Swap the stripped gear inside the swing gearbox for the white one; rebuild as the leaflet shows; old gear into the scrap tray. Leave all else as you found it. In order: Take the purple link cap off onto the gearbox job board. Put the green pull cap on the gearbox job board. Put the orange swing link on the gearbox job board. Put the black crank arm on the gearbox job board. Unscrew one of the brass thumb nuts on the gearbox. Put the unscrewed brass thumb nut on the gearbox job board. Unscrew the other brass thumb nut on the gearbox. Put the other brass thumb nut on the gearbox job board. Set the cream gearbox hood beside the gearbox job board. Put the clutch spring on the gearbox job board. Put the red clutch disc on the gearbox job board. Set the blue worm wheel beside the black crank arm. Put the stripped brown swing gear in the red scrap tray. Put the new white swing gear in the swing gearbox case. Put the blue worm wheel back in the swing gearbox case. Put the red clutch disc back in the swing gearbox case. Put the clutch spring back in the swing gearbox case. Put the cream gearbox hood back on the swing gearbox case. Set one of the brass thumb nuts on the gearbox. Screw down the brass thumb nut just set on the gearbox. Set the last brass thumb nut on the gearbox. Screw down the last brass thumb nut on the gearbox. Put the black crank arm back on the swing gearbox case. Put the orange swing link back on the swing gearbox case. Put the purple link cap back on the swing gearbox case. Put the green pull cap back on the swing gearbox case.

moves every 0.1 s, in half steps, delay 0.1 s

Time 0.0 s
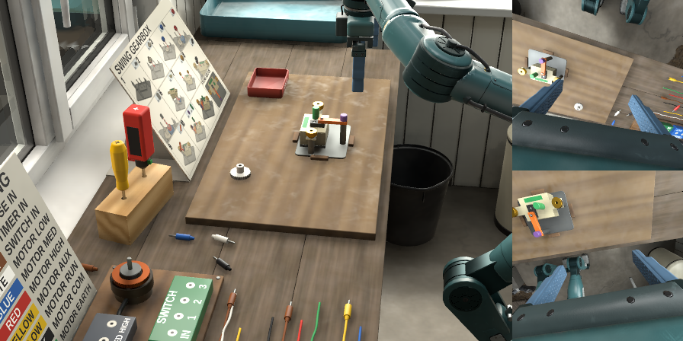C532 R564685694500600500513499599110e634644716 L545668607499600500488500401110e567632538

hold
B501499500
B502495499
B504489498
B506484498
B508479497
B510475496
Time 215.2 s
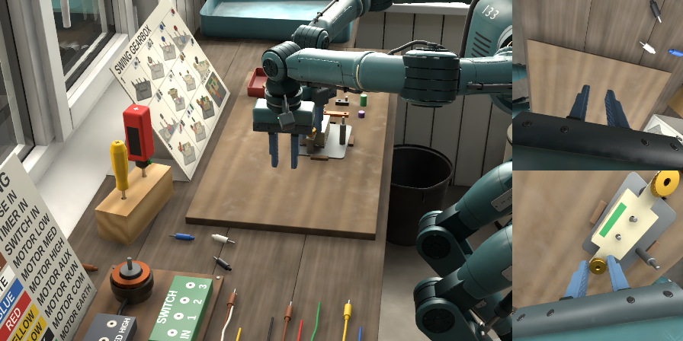C532 R525723647500600500575500566031e566663709 L509706589500600500402500519027e565637541

R500500500500384500500
R500500500500384500500
R500500500500384500500e500494500
R500500500500384500500
R500500500500384500500
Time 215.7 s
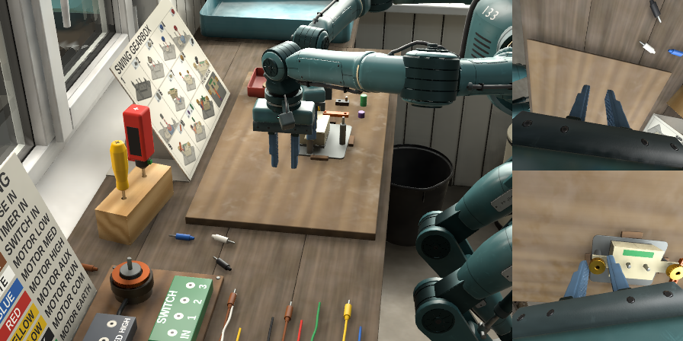C532 R525723647500600500480500598031e566663709 L509705589500600500402500519027e565637541

R502500499500384500500
R500500500498384501500e501496504
R500500500498384501500
R498500501501384502500
R500502500501384502500
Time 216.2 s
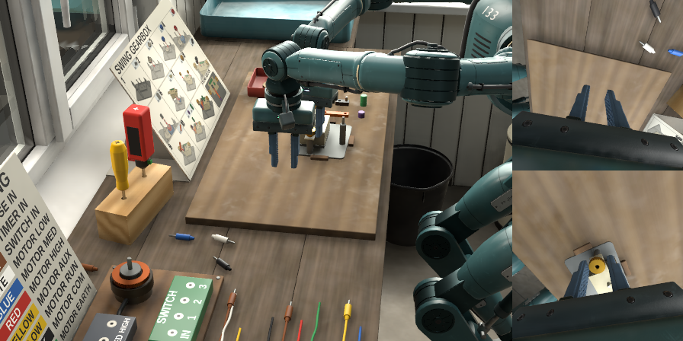C532 R525723647500600499405500531031e566663710 L509705589500600500402500519027e565637541

R500500500500384500500e500494500
R500500500500384500500
R500498500500384500500
R502500499500384500500
R500500500500384500500e501496502
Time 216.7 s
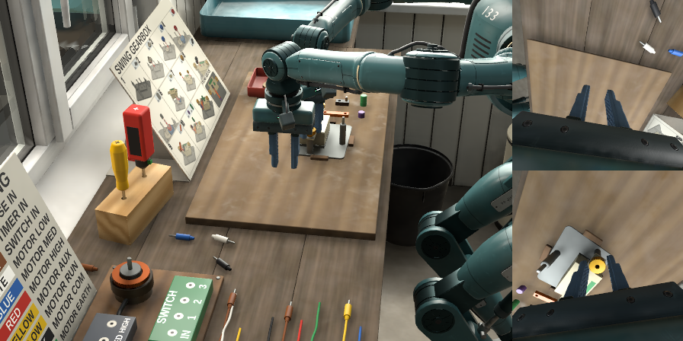C532 R525723647500600500426500432031e566663709 L509705589500600500402500519027e565638541

R500502500500384500500
R500500500498384501500
R500500500498384501500e501498504
R498500501501384502500
R500500500501390502469
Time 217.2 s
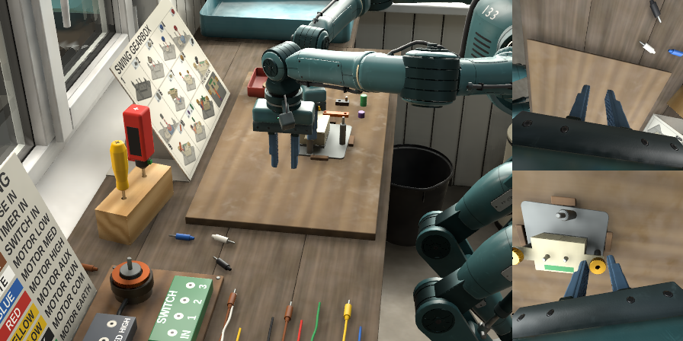C532 R525723647500600500523500403031e566663710 L509705589500600500402500519027e565637541

R502500499500430500500
R500500500500474500500
R498500501500496500500
R498500501500508500500
R498500501500548500500e499494498
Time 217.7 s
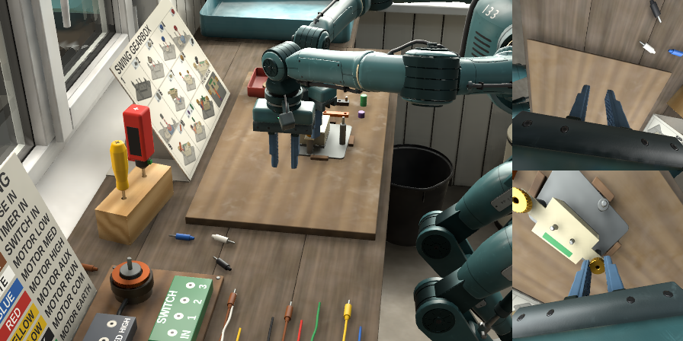C532 R525723646500600500568500427022e566663709 L509705589500600500402500519027e565637541

R498500501500590500500
R498500501500612500500
R498500501500616500500
R498500501500618500500e500500500
R498500501500618500500
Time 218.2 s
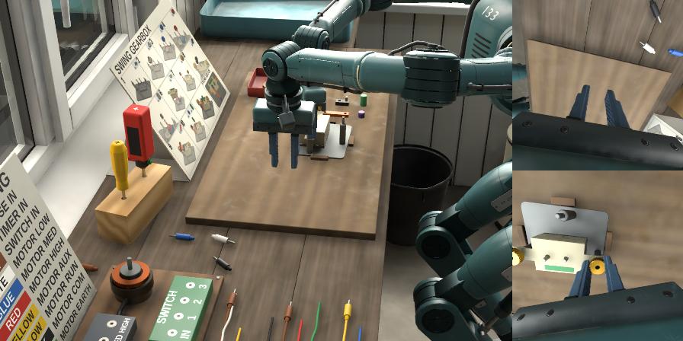C532 R525723646500600500511500401022e566663709 L509705589500600500402500519027e565637541

R498500501500618500500e500498500
R498500501500618500500
R498500501500616500500e500498500
R498500501500616500500 Le500506500
R498500501500616500500e501496504
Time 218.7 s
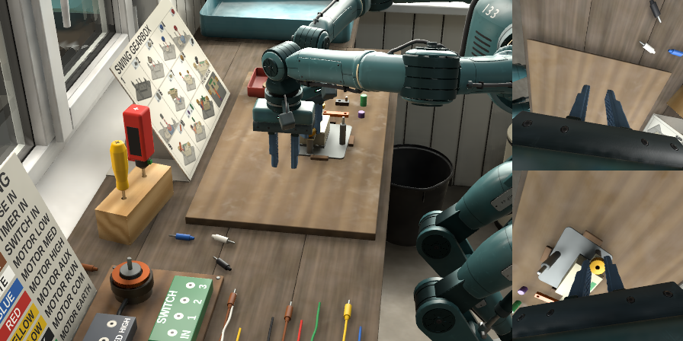C532 R525723646500600500413500450022e566663709 L509705589500600500402500519027e565637541

R498500501500616500500
R498500501500616500500
R498500501500616500500
R498500501500618500500e500498500
R498500501500616500500
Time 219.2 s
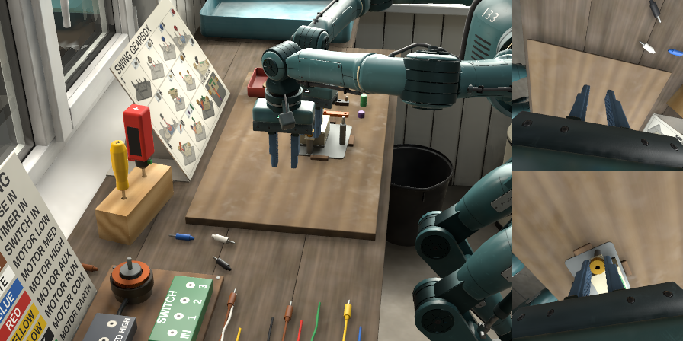C532 R525723646500600500414500551022e566663709 L509705589500600500402500519027e565638541

R500500500500616500500
R500500500500616500500
R500500500500618500500e500498500
R500500500500618500500
R500500500500616500500
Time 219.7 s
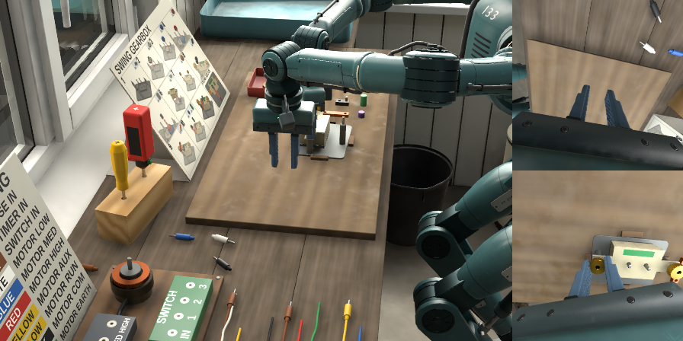C532 R525723646500600500503500600022e566663709 L509705589500600500402500519027e565637541

R500500500500616500500e500500500
R500500500500616500500
R500500500500616500500
R500500500500616500500e499500498
R500500500500608500500
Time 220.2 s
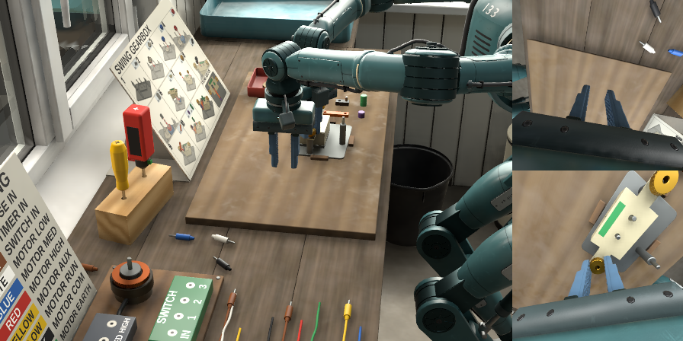C532 R525723646500600500588500547022e566664709 L509705589500600500402500519027e565637541

R500500500500570500500
hold
hold
hold
R500500500500500500510
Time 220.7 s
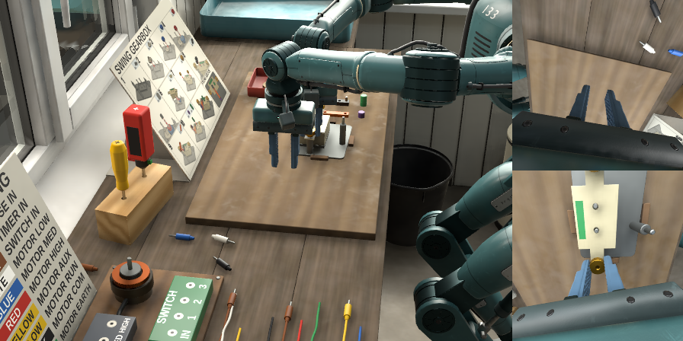C532 R525723646500600500600500497022e566664709 L509705589500600500402500519027e565637541

R500500500500500500509
hold
hold
R500500500500474500500
R500500500500430500500
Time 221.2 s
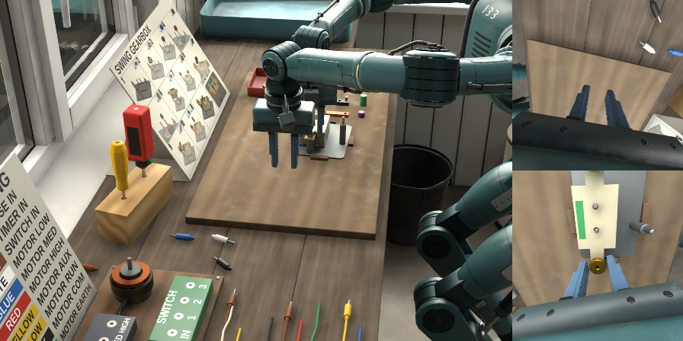C532 R525723646500600500600500496031e566664709 L509705589500600500402500519027e565637541

R500500500500398500500e499494498
R500500500500386500500
R500498500500384500500
R500500500500382500500
R500500500500384500500e500496500
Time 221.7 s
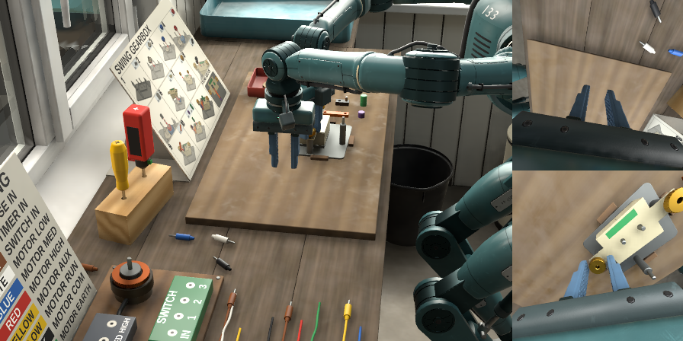C532 R525723646500600500568500573031e566664709 L509705589500600500402500519027e565637541

R500500500500384500500
R500500500500384500500
R500500500500384500500e500498500
R500500500500384500500
R500500500500384500500
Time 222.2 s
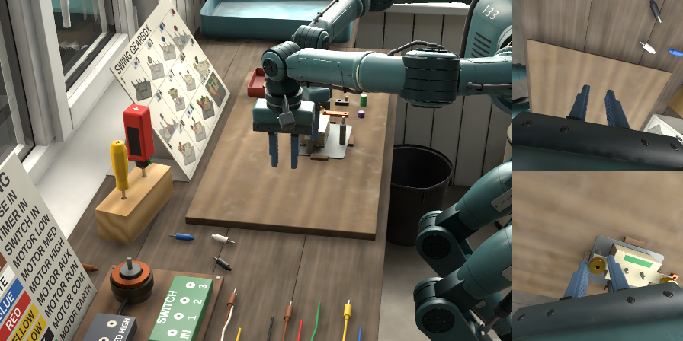C532 R525723647500600500460500592031e566663710 L509706589500600500402500519027e565637541

R500500500500382500500e500494500
R500500500500384500500
R500500500501384502500
R500500500500384500500
R500500500500384500500e501498502
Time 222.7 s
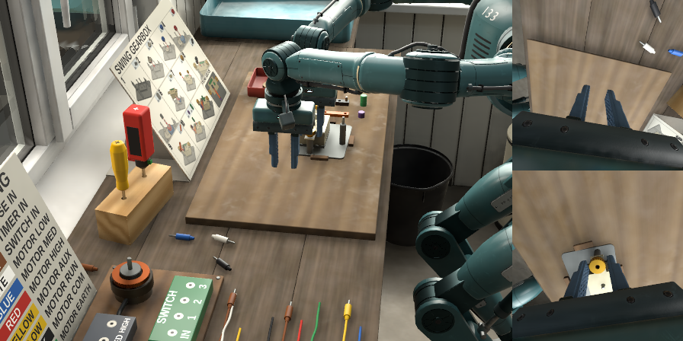C532 R525723647500600500401500510031e566663709 L509705589500600500402500519027e565638541

R500500500500384500500
R500500500498384501500
R500502500498384501500e500496503
R498500501500384500500
R500498500501384502500
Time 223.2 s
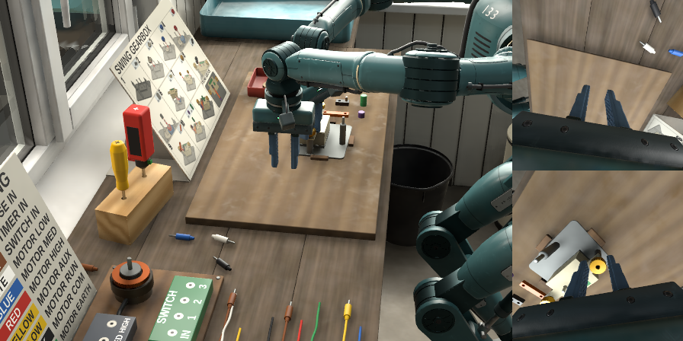C532 R525723647500600500442500418031e566663710 L509706589500600500402500519027e565637541

R502500499500384500500
R500500500500384500500e500496500
R497500500500384500500
R499500498498384501500
R500500500500408500469
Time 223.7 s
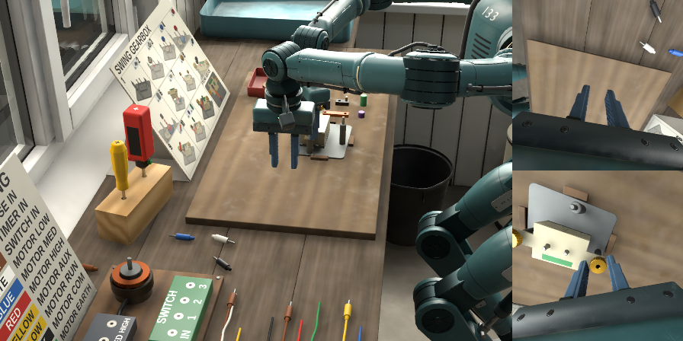C532 R525723646500600500542500409031e566662709 L509705589500600500402500519027e565638541

R501500502500454500500
hold
hold
R498500501500526500500e500492500
R498500501500570500500
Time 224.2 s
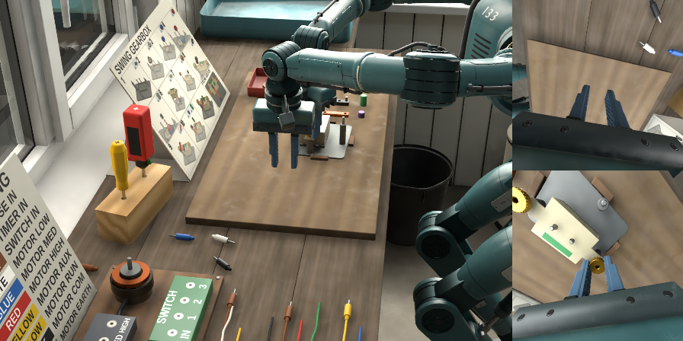C532 R525723646500600500567500426022e566663709 L509705589500600500402500519027e565638541

R500500500500602500500
R500500500500616500500
R500500500500618500500e500500500
R500500500500616500500
R500500500500616500500e500494500
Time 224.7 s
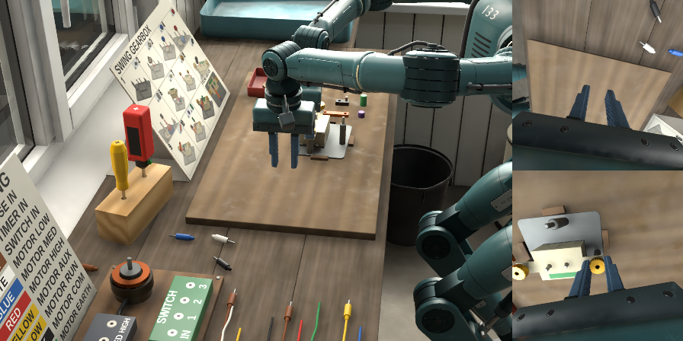C532 R525723646500600500479500402022e566663709 L509705589500600500402500519027e565637541

R500500500500616500500
R500500500500616500500
R500500500499616498500
R500500500499616498500e499500498
R500500500500616500500
